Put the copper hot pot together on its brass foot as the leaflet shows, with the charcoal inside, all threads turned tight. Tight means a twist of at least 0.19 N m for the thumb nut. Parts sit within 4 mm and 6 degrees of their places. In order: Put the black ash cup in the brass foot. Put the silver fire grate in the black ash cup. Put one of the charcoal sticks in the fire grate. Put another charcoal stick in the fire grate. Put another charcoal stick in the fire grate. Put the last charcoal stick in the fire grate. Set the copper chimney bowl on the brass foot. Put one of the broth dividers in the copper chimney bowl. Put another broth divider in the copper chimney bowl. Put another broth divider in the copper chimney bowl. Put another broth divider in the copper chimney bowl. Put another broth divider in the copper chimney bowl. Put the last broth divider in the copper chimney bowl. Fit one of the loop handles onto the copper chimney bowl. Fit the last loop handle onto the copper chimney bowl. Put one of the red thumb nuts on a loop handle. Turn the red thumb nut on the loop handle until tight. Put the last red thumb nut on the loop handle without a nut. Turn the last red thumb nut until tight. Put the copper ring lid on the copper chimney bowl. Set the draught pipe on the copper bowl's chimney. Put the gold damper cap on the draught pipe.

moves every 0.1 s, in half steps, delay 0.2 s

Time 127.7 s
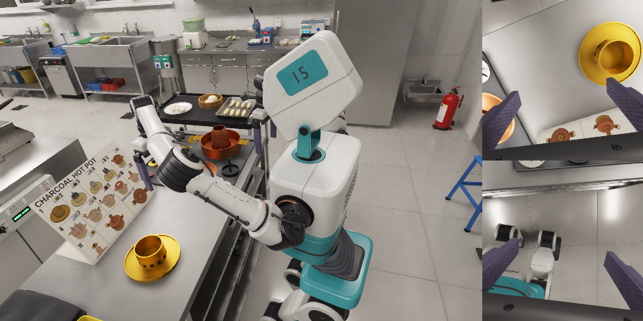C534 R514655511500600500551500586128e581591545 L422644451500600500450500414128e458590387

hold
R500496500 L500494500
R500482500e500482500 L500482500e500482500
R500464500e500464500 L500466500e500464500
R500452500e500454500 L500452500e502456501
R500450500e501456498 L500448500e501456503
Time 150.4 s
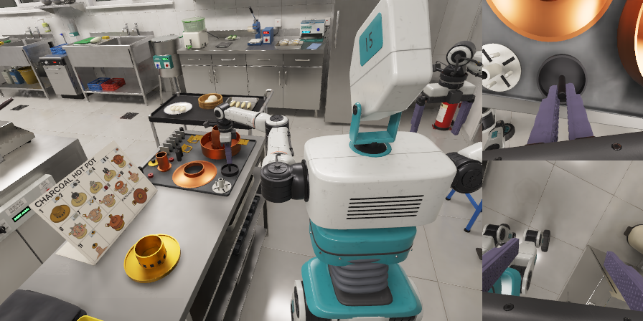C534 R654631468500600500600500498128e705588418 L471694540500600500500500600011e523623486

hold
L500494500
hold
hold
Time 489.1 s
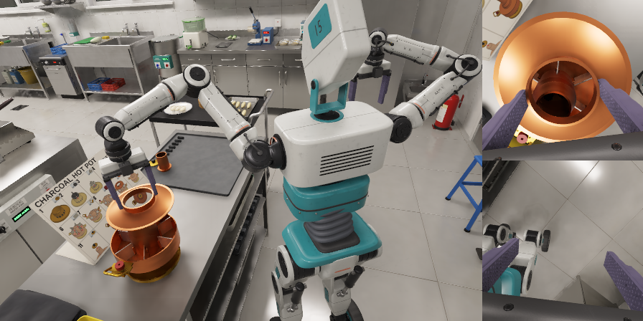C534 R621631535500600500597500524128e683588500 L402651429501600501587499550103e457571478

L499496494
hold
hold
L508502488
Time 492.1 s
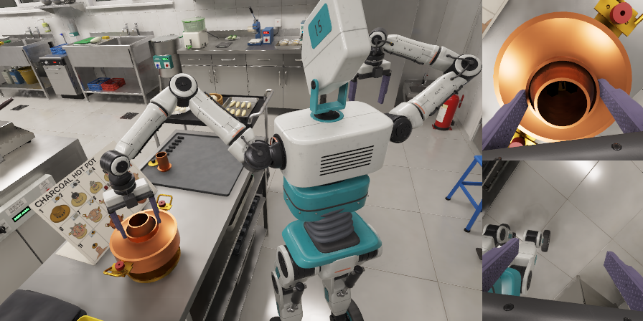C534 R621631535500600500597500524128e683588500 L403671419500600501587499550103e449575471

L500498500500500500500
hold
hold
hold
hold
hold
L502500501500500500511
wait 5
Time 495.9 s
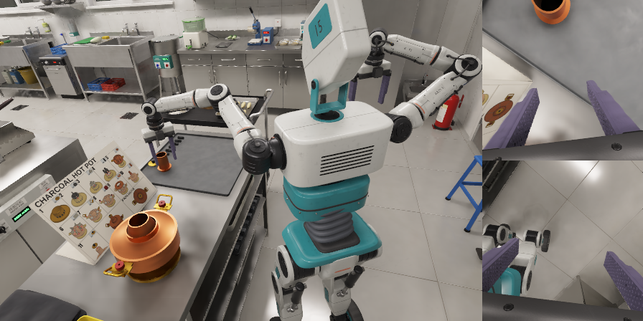C534 R621631535500600500597500524128e683588500 L400677527500600499590500545072e472600510

L495504521
hold
hold
hold
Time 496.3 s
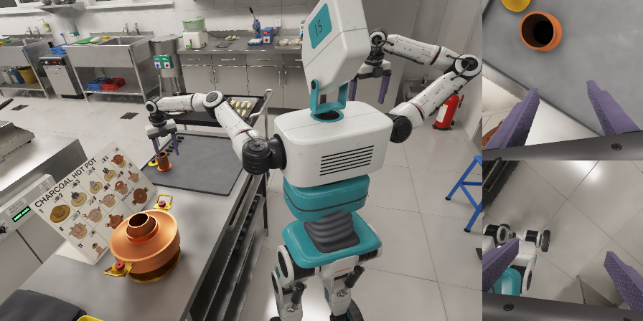C534 R621631535500600500597500524128e683588500 L400680538500600500590500544072e468606509

B501500500
B509500503
B524500508
B539500513
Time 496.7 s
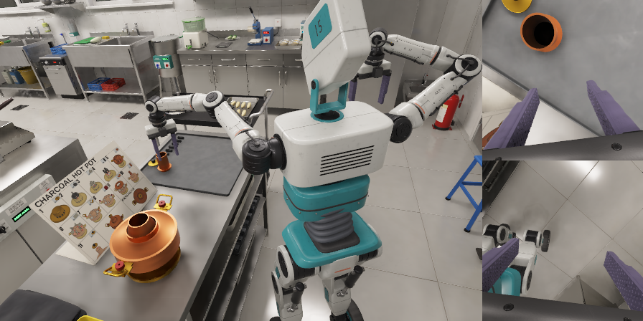C534 R621631535500600500597500524128e683588500 L399680539500600500590500544072e468605509

B549501516
B552501516
B546501515
B534500511
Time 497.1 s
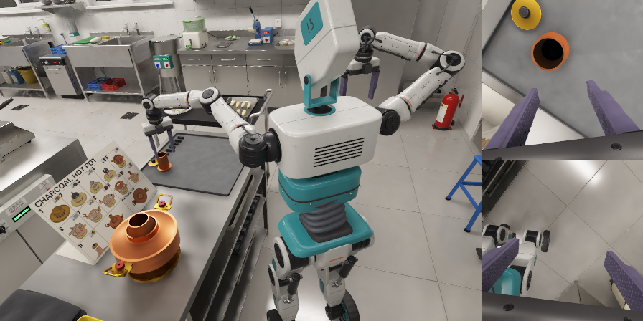C534 R614631552500600500596500527128e677588518 L392680547500600500588500547072e462605520

B518500506
L502496497
hold
hold
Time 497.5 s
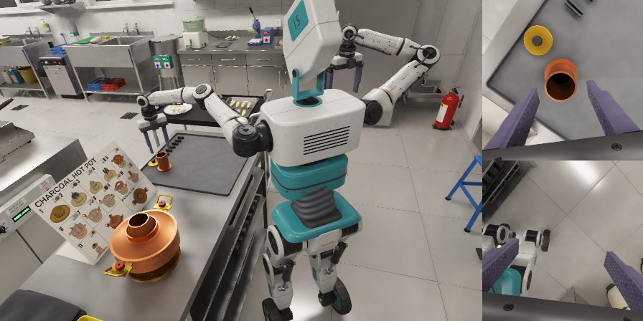C534 R606631568500600500595500530128e670588537 L385680557500600500587500550072e455605532

hold
hold
hold
L500502500
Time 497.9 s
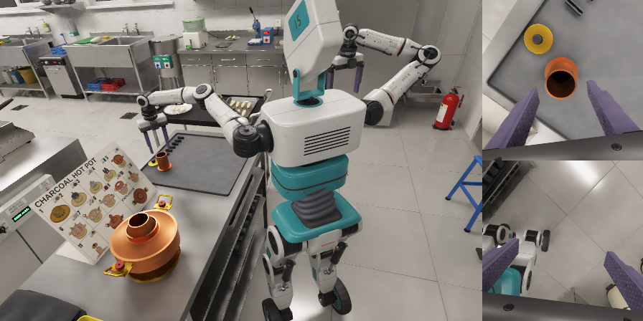C534 R607631568500600500595500531128e671588536 L385680556500600500587500550072e456605531

L498512499
L498524499
L498536499
L497544501
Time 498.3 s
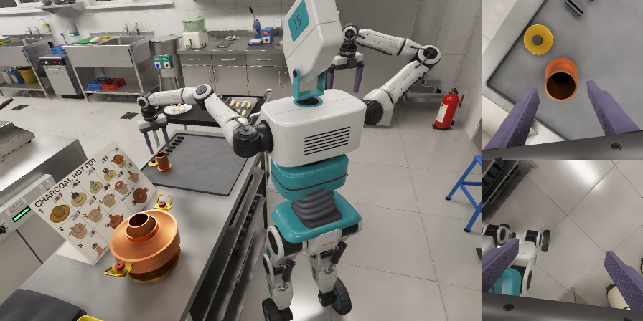C534 R606631568500600500595500531128e671588537 L385681556500600500587500550072e455606531

L497542501
L498536499
L500528500
L500522500
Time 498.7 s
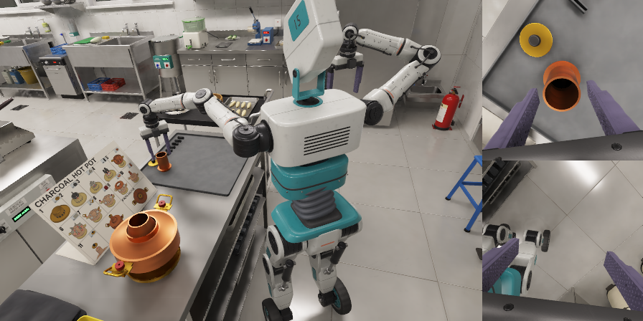C534 R606631568500600500595500531128e671588537 L384690556500600500587500550072e455610532

L500512500
hold
hold
L500500500500500500460
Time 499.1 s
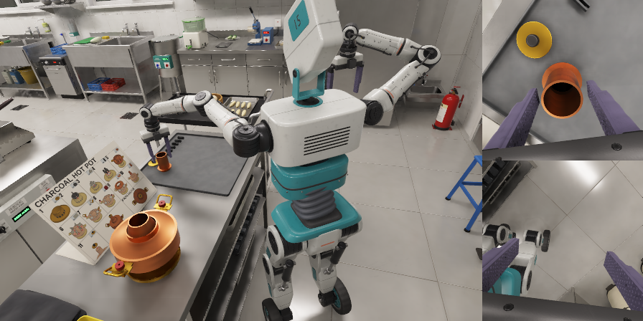C534 R606631568500600500595500531128e671588537 L384694556500600500587500550072e454613532

L500500500500500500460
L500500500500500500460
L500500500500500500460
L500500500500500500460
L500500500500500500490
L500500500500500500490
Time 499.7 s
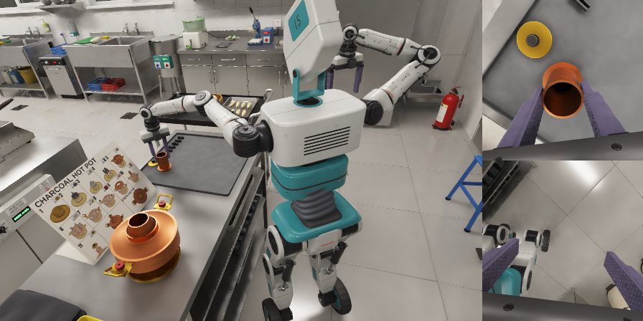C534 R606631568500600500595500531128e671588537 L384694556500600500587500550053e454613532

L500500500500500500490
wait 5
L500482500
L501462498
L501440491
L504428476
L508432445
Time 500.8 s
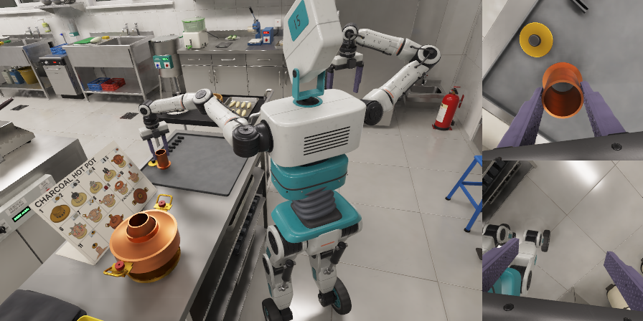C534 R606631568500600500595500531128e671588537 L384689556500600500587500550053e455611532

L512444414
L514450394
L517452386
L518452384
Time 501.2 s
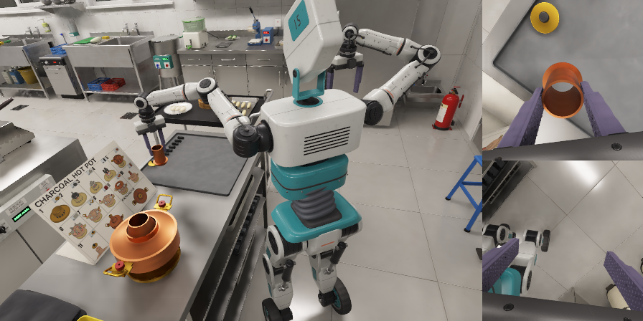C534 R606631568500600500595500531128e671588537 L386675542500600501587500550053e460600532

L517454386
L515454385
L515454385e498452470
L516452383e494452467
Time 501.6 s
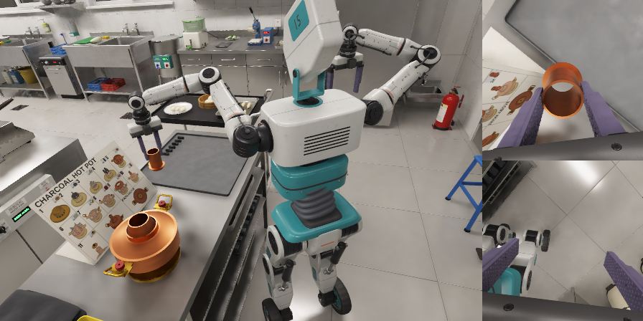C534 R606631568500600500595500531128e671588537 L390666520500600501587500550053e464589529

L516452383e490456464
L515454385498498499500e485460461
L515454385e483462457
L515454385e482464452
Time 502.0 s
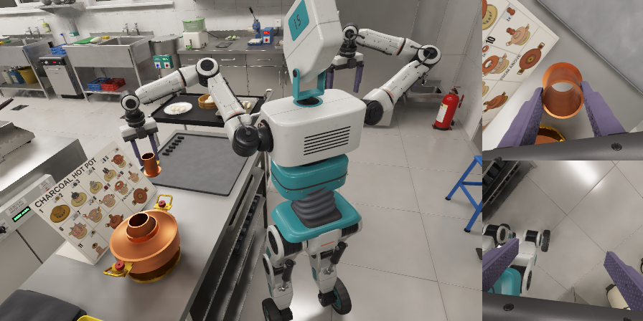C534 R606631568500600500595500531128e671587537 L394656495500600501587500550053e463578522

L516456383e481464449
L516462383
L516468380
L516476380
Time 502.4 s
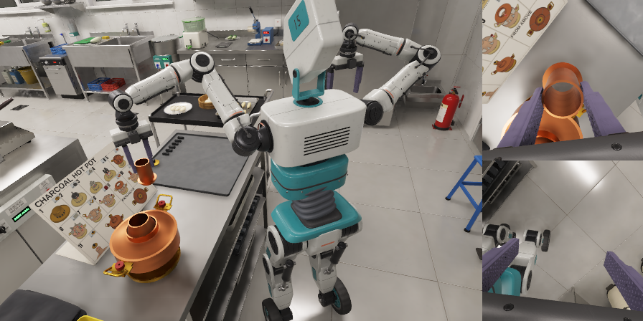C534 R606631568500600500595500531128e671588537 L398645467500600501586499550053e459570511

L517482379
L517490379497500501500
L516496380
L513500391
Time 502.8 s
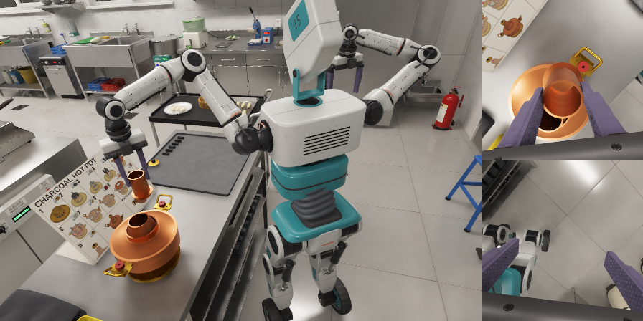C534 R606631568500600500595500531128e671588537 L402641441500600501586499550053e453564497

L513500405
L510498432
L506498456e484508477
L502498479
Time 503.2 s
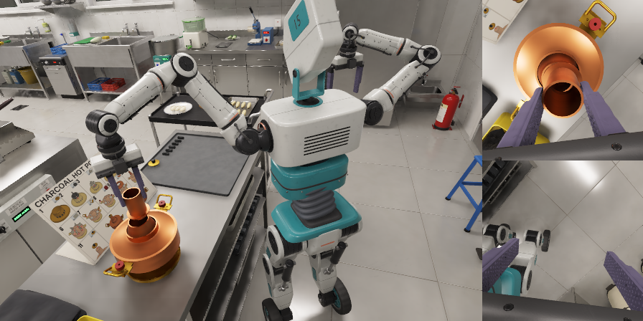C534 R606631568500600500595500531128e671588537 L406641418500600501586499550053e448561480

hold
hold
hold
L494504513
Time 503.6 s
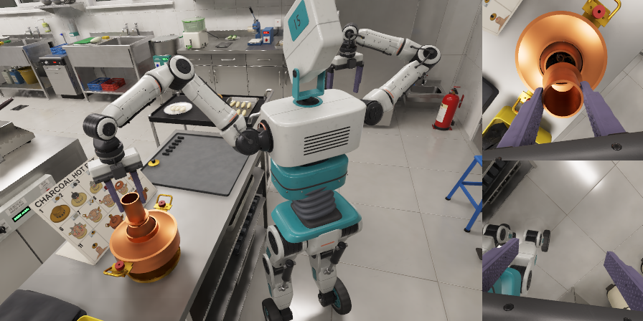C534 R606631568500600500595500531128e671588537 L406641414500600500586500550053e446562477

L487510523
L488516521
L491518513
L496512507
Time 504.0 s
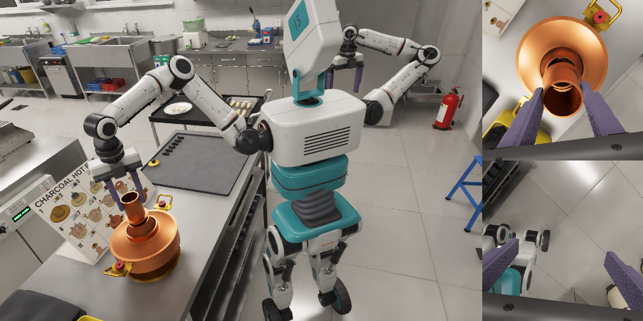C534 R606631568500600500595500531128e671588537 L404642417500600500586500550053e446563479

L501504503
hold
hold
hold
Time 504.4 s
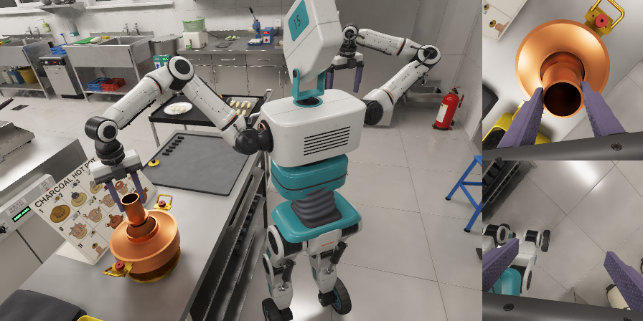C534 R606631568500600500595500531128e671588537 L404645419500600500586500551053e445564480

hold
hold
L499498497
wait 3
L502500501
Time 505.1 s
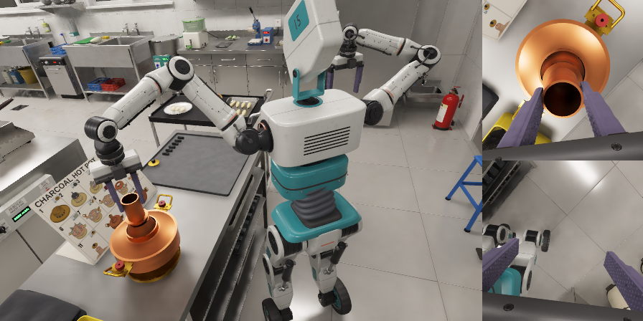C534 R606631568500600500595500531128e671588537 L404644418500600500586500550053e445564480

L502504501
L499508502
L499510502
L500510500
L501508498
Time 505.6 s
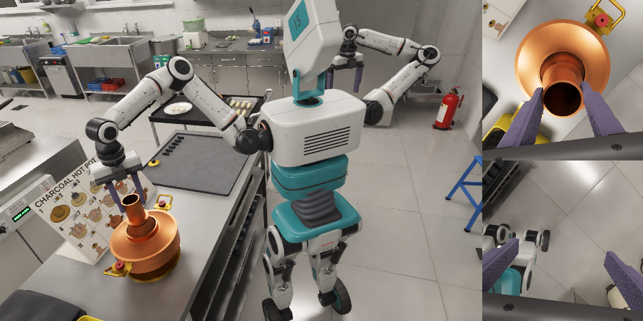C534 R606631568500600500595500531128e671588537 L404646418500600500586500550053e445564480

L500508500
L500510500
L500510500
hold
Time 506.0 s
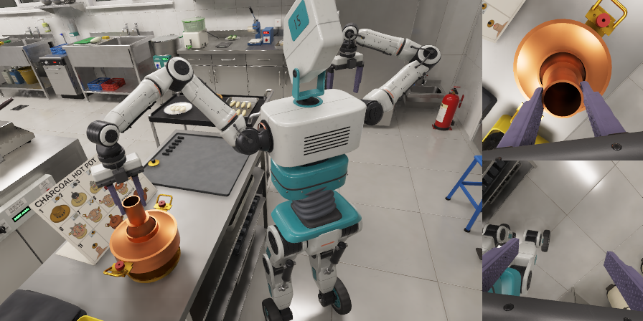C534 R606631568500600500595500531128e671588537 L404648419500600500586500550053e444564480

hold
L500500500
hold
hold
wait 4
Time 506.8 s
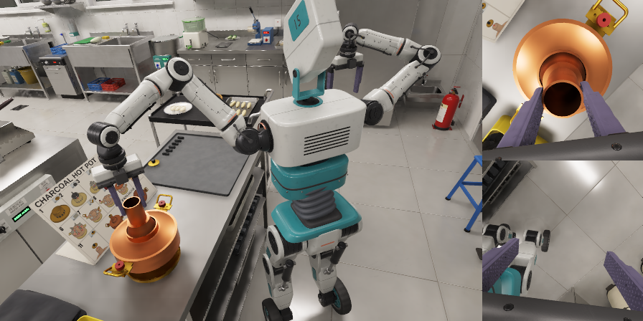C534 R606631568500600500595500531128e671588537 L404648419500600500586500550053e444565480

hold
L500500500500500500511
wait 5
L500484500
L501466498
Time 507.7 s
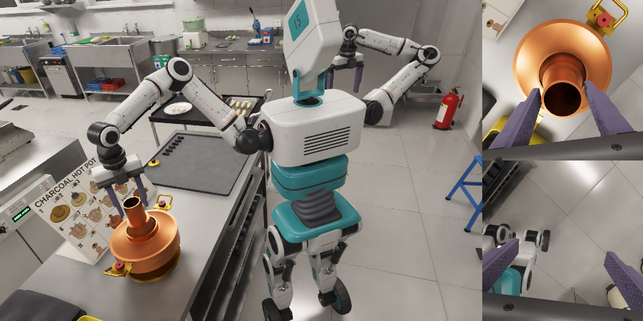C534 R606631568500600500595500531128e671588537 L404648419500600500586500550064e444565480

L501444498
L500432500500500500472
L500452500
L500482500
